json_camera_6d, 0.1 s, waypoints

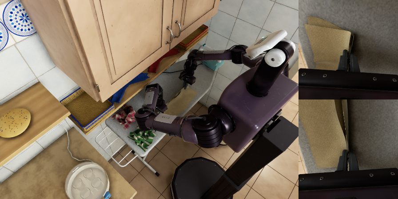R 269 -93 1576, -8 66 74, -74 -54 40, 3. L 73 84 1452, 11 49 86, -73 -55 40, 3. Base. Camera 2140, -2 -58 -81
{"right": {"position": [0.269, -0.093, 1.576], "rotation": [-0.673, 0.515, -0.531, -0.735, -0.544, 0.405], "gripper": 0.003}, "left": {"position": [0.073, 0.084, 1.452], "rotation": [-0.670, 0.677, -0.305, -0.735, -0.545, 0.404], "gripper": 0.003}, "base": [0.000, 0.000, 0.000]}

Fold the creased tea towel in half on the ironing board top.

{"right": {"position": [0.269, -0.093, 1.577], "rotation": [-0.673, 0.514, -0.531, -0.735, -0.544, 0.405], "gripper": 0.020}, "left": {"position": [0.071, 0.082, 1.453], "rotation": [-0.670, 0.677, -0.305, -0.735, -0.545, 0.404], "gripper": 0.020}, "base": [0.000, 0.000, 0.000]}
